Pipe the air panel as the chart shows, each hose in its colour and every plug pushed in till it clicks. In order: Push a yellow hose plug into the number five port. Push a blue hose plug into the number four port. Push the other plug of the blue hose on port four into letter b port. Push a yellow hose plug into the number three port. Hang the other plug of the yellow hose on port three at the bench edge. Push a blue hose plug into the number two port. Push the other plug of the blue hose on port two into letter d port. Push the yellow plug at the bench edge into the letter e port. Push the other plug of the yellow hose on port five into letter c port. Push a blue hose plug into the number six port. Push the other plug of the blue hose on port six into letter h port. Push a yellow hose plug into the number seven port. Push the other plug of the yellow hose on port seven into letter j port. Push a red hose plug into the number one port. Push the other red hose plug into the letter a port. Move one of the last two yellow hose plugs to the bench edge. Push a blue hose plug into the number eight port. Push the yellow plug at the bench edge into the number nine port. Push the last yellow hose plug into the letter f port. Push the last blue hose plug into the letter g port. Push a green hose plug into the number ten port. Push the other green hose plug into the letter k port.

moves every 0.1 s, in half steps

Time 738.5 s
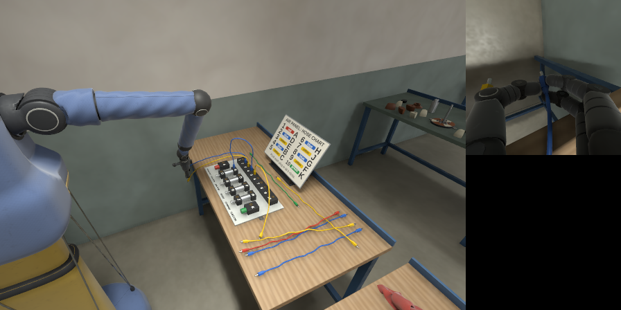C534 R408766589491590542476457587003t500485659i515513662m485507659e457598502

R497488497
R497472497i500495498
R497448497500498497500i500496498
R497426494
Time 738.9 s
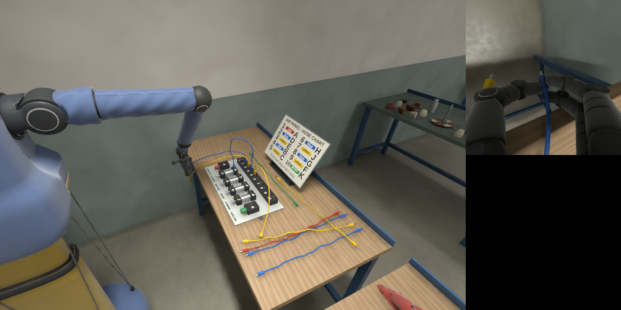C534 R408761589492590542475457587003t500484659i515513662m485507660e458593502

R500408492501496496500
R506390489500496494500t500502500
R514382486500494494500
R524380482501494493500e504388482
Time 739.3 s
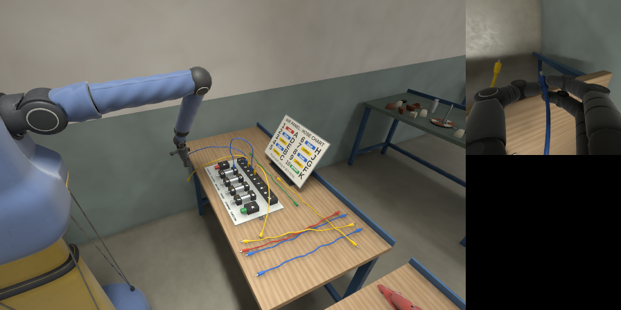C534 R410737586494590542470458586003t500484659i515513662m485507660e459573501

R537386475501492493500t500502499e503388472
R548390472500492492500e497386472
R559398469500492492500
R566404465500492492500
